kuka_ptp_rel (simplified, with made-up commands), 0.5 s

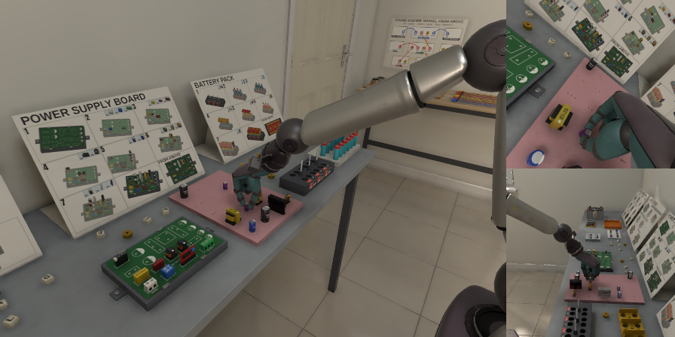R joints 25 29 33 97 -33 23 22, 621 22 818, 0 0 -100, 100 6 0, 1, tips 15 34 124, 16 56 125, 7 43 71, -10 40 62, -21 39 56. Torso joints 483. Base. Camera 182 515 1251, 58 -68 -45, -76 -65 2

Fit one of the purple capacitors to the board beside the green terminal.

PTP_REL {A1 -11.18, A2 -3.96, A3 -3.09, A4 -1.70, A5 -2.33, A6 5.07, A7 10.44}
GRIP(0.0)
SET_middle({middle_x 0.1, middle_y 0.2, middle_z -4.2})
SET_ring({ring_x 0.1, ring_y -0.1, ring_z -2.7})
SET_little({little_x -0.3, little_y 0.6, little_z -3.1})
